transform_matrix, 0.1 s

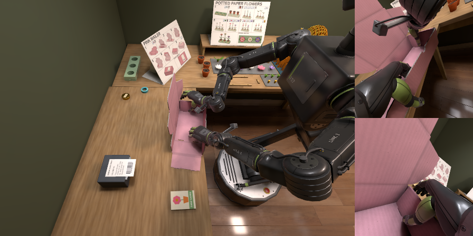R 548 -143 824, 37 -27 -89, 52 -73 44, 74, tips 16 2 125, 21 91 126, 4 91 126, -12 92 122, -28 92 108. L 475 77 792, -2 -18 -98, -65 75 -13, 71, tips 15 -3 124, 21 -90 126, 4 -88 123, -12 -92 122, -28 -92 108. Base. Camera 619 548 1533, -2 -63 -77, -100 0 2
right matrix: 0.772 0.516 0.373 0.548 0.622 -0.735 -0.270 -0.143 0.134 0.440 -0.888 0.824; gripper: 0.074; thumb: 0.016 0.002 0.125; index: 0.021 0.091 0.126; middle: 0.004 0.091 0.126; ring: -0.012 0.092 0.122; little: -0.028 0.092 0.108
left matrix: -0.760 -0.650 -0.019 0.475 -0.636 0.749 -0.183 0.077 0.133 -0.127 -0.983 0.792; gripper: 0.071; thumb: 0.015 -0.003 0.124; index: 0.021 -0.090 0.126; middle: 0.004 -0.088 0.123; ring: -0.012 -0.092 0.122; little: -0.028 -0.092 0.108
base: 0.000 0.000 0.000

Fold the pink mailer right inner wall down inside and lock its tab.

right matrix: 0.763 0.494 0.418 0.544 0.614 -0.757 -0.226 -0.141 0.205 0.429 -0.880 0.820; thumb: 0.014 0.003 0.125; middle: 0.004 0.092 0.126; little: -0.028 0.093 0.108
left matrix: -0.752 -0.655 -0.071 0.465 -0.642 0.752 -0.149 0.078 0.151 -0.067 -0.986 0.770; gripper: 0.073; index: 0.021 -0.091 0.126; middle: 0.004 -0.090 0.128; ring: -0.012 -0.091 0.122; little: -0.027 -0.093 0.108
